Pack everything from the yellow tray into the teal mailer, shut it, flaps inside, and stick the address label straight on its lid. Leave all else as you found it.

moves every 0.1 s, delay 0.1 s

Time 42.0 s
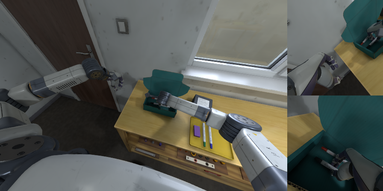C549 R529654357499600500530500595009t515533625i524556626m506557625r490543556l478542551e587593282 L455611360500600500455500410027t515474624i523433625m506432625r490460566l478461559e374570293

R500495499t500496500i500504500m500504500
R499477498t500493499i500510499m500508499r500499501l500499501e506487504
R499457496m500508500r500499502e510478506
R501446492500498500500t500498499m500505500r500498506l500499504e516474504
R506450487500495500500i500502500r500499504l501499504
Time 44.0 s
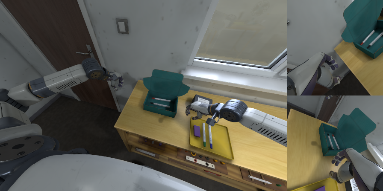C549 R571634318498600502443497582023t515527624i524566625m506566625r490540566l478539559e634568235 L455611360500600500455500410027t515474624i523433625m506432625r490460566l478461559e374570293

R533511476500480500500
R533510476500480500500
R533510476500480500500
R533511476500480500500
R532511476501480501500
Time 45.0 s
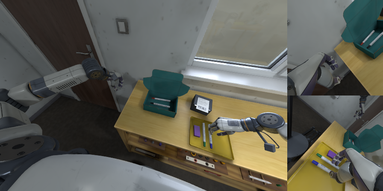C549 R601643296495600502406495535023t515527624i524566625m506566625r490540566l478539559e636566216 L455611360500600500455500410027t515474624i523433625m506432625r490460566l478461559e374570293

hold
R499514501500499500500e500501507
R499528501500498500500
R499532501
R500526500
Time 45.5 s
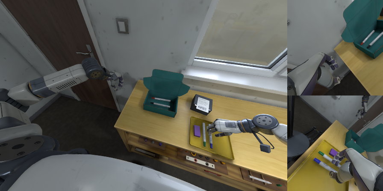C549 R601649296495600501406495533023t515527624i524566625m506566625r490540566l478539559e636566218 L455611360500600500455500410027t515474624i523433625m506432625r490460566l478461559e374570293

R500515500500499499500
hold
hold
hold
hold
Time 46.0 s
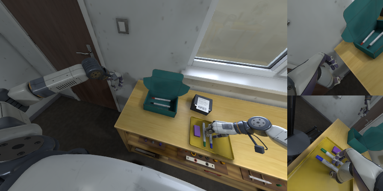C549 R601654297496600502406496532023t515528624i524566625m506565625r490540566l478539559e636569220 L455611360500600500455500410027t515474624i523433625m506432625r490460566l478461559e374570293

Rt499505500i500495500m500496501
hold
Ri500495500m500496500
Rt500505500i500495500m500495500
Rt500505500i500495500m500495500
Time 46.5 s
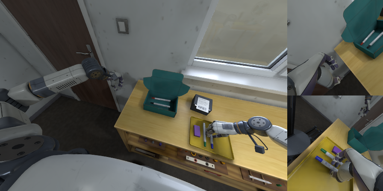C549 R602654297496600501406496532015t515530625i524561625m506561625r490540566l478539559e636569220 L455611360500600500455500410027t515474624i523433625m506432625r490460566l478461559e374570293

Rt500505500i500495500m500495500
Rt500502500i500498500m500499500
R499504500500500501500t500507498i499498499m500498499r500500499
Rt501513496i499495498m500496497r500500497l501500498
Rt501517494i498494497m500494496
Rr500500497l501500497
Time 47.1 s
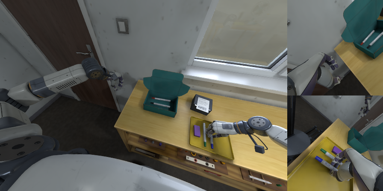C549 R601654297496600501406496533010t515532625i524557625m506557625r490540565l479539559e636569220 L455611360500600500455500410027t515474624i523433625m506432625r490460566l478461559e374570293

Rt501516495i499493498m499493498r500500497
Rm499493498l500500498
Rr500500497l500500498
Rr500500497l500500498
R499501500
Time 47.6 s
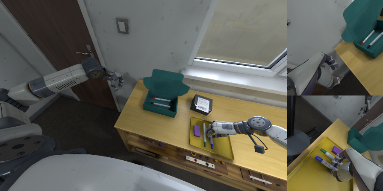C549 R601654297496600501406496533009t515533624i524557626m506557625r491540561l479540555e636569220 L455611360500600500455500410027t515474624i523433625m506432625r490460566l478461559e374570293

R497486501500502500500i498493497r500501497l500501498
R493470504500504500500
R483465513500510500500
R473473519499516500500r499501499l500501498
R467481524499520500500
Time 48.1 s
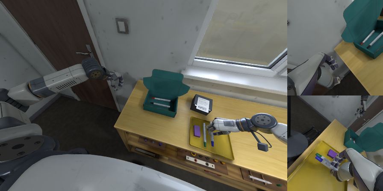C549 R598645299496600502408496539009t515533624i523557625m506557625r491541557l479541552e636566218 L455611360500600500455500410027t515474624i523433625m506432625r490460566l478461559e374570293

R466483526500521500500
R466484525500521500500r500502499
R467484524500521500500e499494519
R466484524500522500500
R465485525499522500500
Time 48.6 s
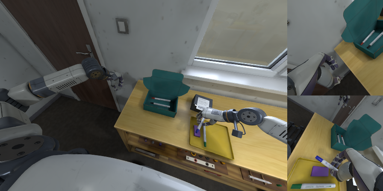C549 R582636311498600502427497568009t515533624i523557625m506557625r490543556l478541551e636565225 L455611360500600500455500410027t515474624i523433625m506432625r490460566l478461559e374570293

R465488525499521500500
R465490526500521500500
R465494526500522500500
R464497526500522500500
R464498527500522500500
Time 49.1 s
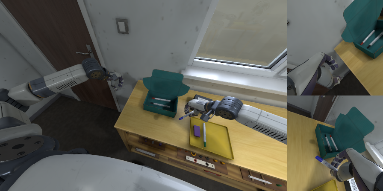C549 R565631323499600501456498590009t515533624i523557625m506557625r490543556l478541551e632568241 L455611360500600500455500410027t515474624i523433625m506432625r490460566l478461559e374570293

R464499527500521500500e474515546
R464500527499521500500e469515547
R464501526499521500500e465514546
R463501526500522500500e461513545
R463501526500521499500
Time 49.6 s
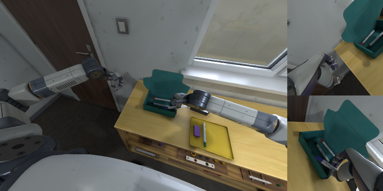C549 R547631336499600500491499600009t515533624i523557625m506557625r490543556l478541551e618575264 L455611360500600500455500410027t515474624i523433625m506432625r490460566l478461559e374570293

R464504526499521499500
R465510526499520500500
R473526520500516500500
R481541513500511499500e467521512
R491552506500506499500e478523502
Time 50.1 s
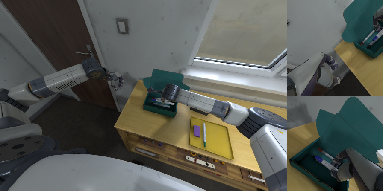C549 R529635349499600500525500597009t515533624i523557625m506557625r490543556l478541551e596583282 L455611360500600500455500410027t515474624i523433625m506432625r490460566l478461559e374570293

R497551503e486522497
R502535505
R504515509
R505503513
R505502512
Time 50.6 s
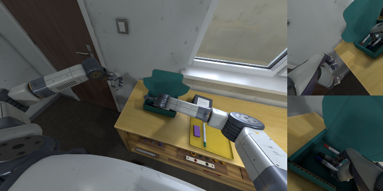C549 R527654353500600500530500595009t515533624i523557625m506556625r490543556l478541551e588591283 L455611360500600500455500410027t515474624i523433625m506432625r490460566l478461559e374570293

R504502508
hold
hold
hold
hold
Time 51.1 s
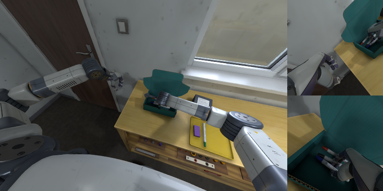C549 R528653356500600500530500595009t515532625i523556625m506556625r490543556l478541551e588590283 L455611360500600500455500410027t515474624i523433625m506432625r490460566l478461559e374570293

Rt501512497i499496499m500496498
R502502500t500504499i500498499m500499499
R502501500t500499500i500501500m500501500
R501497500t500497500i500503500m500504500
R501477499t500496499i500506500m500506500
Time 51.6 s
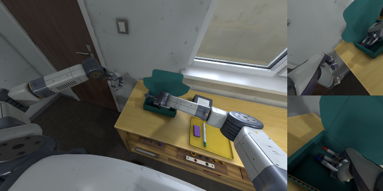C549 R529653356500600500530500595011t515530625i523557625m506556625r490543556l478541551e588590283 L455611360500600500455500410027t515474624i523433625m506432625r490460566l478461559e374570293

R501454498500499500500t500495499i500508500m500510500r500498504l500500503e512477505
R505443493500496500500t500498499m500507500r500499504l500499503e520471502
R510447487500492500500r500498507l501498506e526472496
R519466479500487500500t500501500l500499504e536480484
R526485474500482500500r500500504l500500503
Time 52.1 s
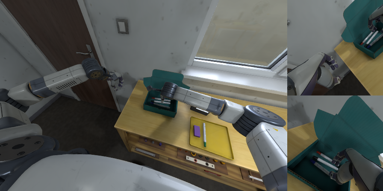C549 R531632352500600501523499597024t515527624i523566625m506566625r490541562l479540555e595581283 L455611360500600500455500410027t515474624i523433625m506432625r490460566l478461559e374570293

R531498471500480500500r500500502l500500502
R531500472500479501500r500500502
R530501471500479501500
R530500471500479500500r500500502l500500501
R530501471500479500500
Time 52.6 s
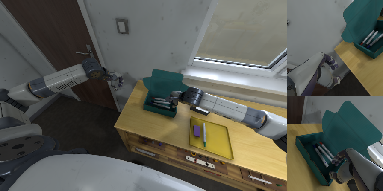C549 R546630338500600501488498599024t515527624i523566625m506566625r490541565l478540558e616576267 L455611360500600500455500410027t515474624i523433625m506432625r490460566l478461559e374570293

R531501472500479501500e530482458
R531503472501479501500l501500501
R532504472501479500500
R531506473500478500500
R531508474500478500500
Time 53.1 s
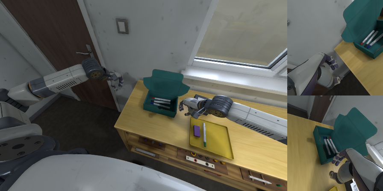C549 R561632324499600502454497589024t515527624i523566625m506566625r490541566l479540559e630569246 L455611360500600500455500410027t515474624i523433625m506432625r490460566l478461559e374570293

R532510475500479501500
R532511475500479501500
R532512475500479500500
R531512475500479500500
R531512476500479500500
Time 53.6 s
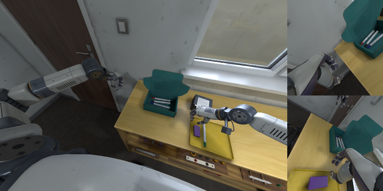C549 R577637311498600502425497566024t515527624i523566625m506566625r490541566l479540560e635565229 L455611360500600500455500410027t515474624i523433625m506432625r490460566l478461559e374570293

R530513476500478501500
R531513475501478501500
R529511477501480501500
R519507485500486500500
R507503494
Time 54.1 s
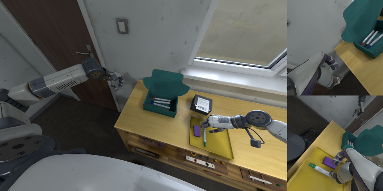C549 R592642299495600502407495537024t515527624i523566625m506566625r490541566l479540560e636566220 L455611360500600500455500410027t515474624i523433625m506432625r490460566l478461559e374570293

hold
R500500500500500500500
R500500500
hold
hold
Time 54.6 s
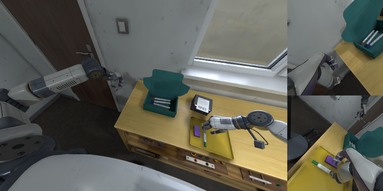C549 R593643299495600501406495534024t515527624i523566625m506566625r490541566l479540560e636566220 L455611360500600500455500410027t515474624i523433625m506432625r490460566l478461559e374570293

R500515500
R501528500e498508509
R501532500e498508510
R501525501
R500515500
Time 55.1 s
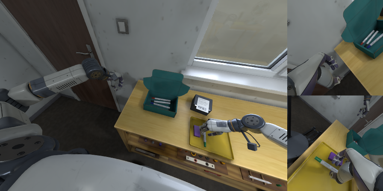C549 R593652299495600501406495534024t515527624i523566625m506566625r490541566l479540560e636568222 L455611360500600500455500410027t515474624i523433625m506432625r490460566l478461559e374570293

Rm500500501
hold
Rm500502502
hold
Rt500504500i500496500m500497501
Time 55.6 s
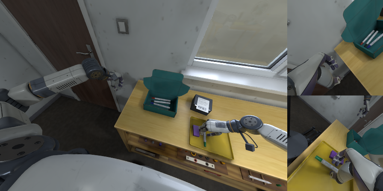C549 R593653299494600502406494534023t515527624i523566625m506565625r490541566l479540560e636570223 L455611360500600500455500410027t515474624i523433625m506432625r490460566l478461559e374570293

hold
Ri500496500m500496500
Rt500503500i500496500m500496500
Rt500503500i500496500m500498501
R499503499499500499500t500498500i500496500m500502501
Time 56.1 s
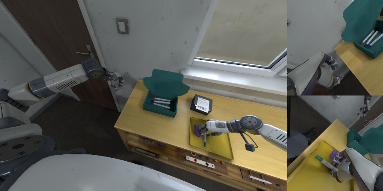C549 R593654299495600502406495534013t515531624i523561625m506558624r490541566l479540560e635570223 L455611360500600500455500410027t515474624i523433625m506432625r490460566l478461559e374570293

Ri500495500
Rt500498500i500497500
Rt501505499i500499499m500497499r500500499
Rt501511498i499498498m500493498r500500497l500500497
Rt502515496i499495497m500492497
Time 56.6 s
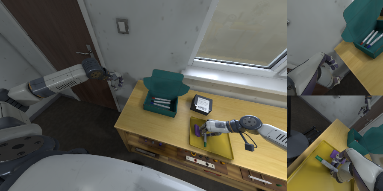C549 R593654299496600501406496534012t515531624i524558625m506558625r490541566l479540560e636569223 L455611360500600500455500410027t515474624i523433625m506432625r490460566l478461559e374570293

Ri499494498m500495498r500500497
R499503500r500500497l501500498
Rl501501498
Rr500500497l501501498
Rr500500497l500500498
hold
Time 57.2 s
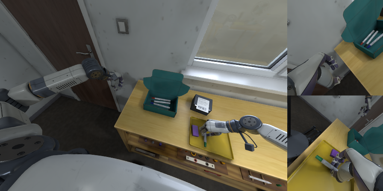C549 R593654299496600501406496534009t515533623i524557625m506557624r490541561l479540555e635569223 L455611360500600500455500410027t515474624i523433625m506432625r490460566l478461559e374570293

R499500500r500500497l500500498
R497485501500501500500
R494470505500504500500
R486464512500511500500m499494498r499501498l500501499
R476471518500517500500
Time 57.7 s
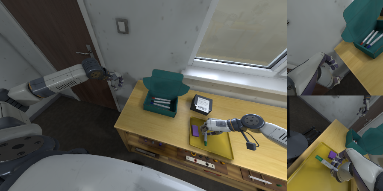C549 R592649299496600501407496536009t515533624i524558625m506557625r491540558l479540552e636567222 L455611360500600500455500410027t515474624i523433625m506432625r490460566l478461559e374570292

R471478522500520500500
R471481524499520500500
R471482523499521500500r500502499l500501499e499492518
R471482523500521500500
R470484523500521500500
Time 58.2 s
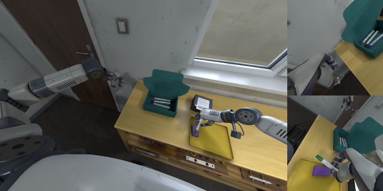C549 R579637310498600501423497564009t515533624i524558625m506557625r490542556l478542551e636564227 L455611360500600500455500410027t515474624i523433625m506432625r490460566l478461559e374570293

R469486524500521500500
R469490524499521500500
R468493525499521500500
R468497525500522500500
R467499525500522500500
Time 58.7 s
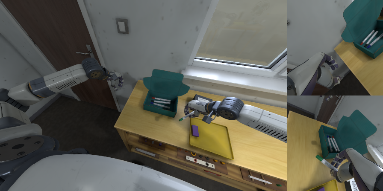C549 R564631322498600501450498586009t515533624i524558625m506557625r490543556l478542551e632565241 L455611360500600500455500410027t515474624i523433625m506432625r490460566l478461559e374570293

R467499525500522500500
R467499526500521500500
R467500526500521500500e469513544
R467501526499521500500e465512544
R467500525499521500500e462509543
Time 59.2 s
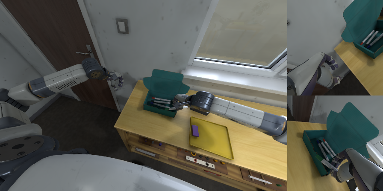C549 R548631334499600501484499599009t515533624i524558625m506557625r490543556l478542551e621573262 L455611360500600500455500410027t515474624i523433625m506432625r490460566l478461559e374570293

R467501525500521499500
R467504525500521499500
R468511524500520499500
R475527519499516500500
R483541513500511500500e468522512
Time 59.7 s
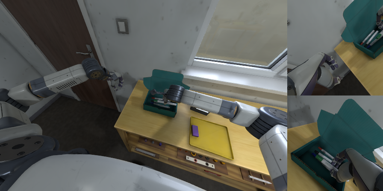C549 R532632347500600500520500598009t515533624i524558625m506557625r490543556l478542551e600579281 L455611360500600500455500410027t515474624i523433625m506432625r490460566l478461559e374570293

R492551507500506500500t501512497m500494496e479523502
R498550503e487522497
R502534506
R504515511
R503502510
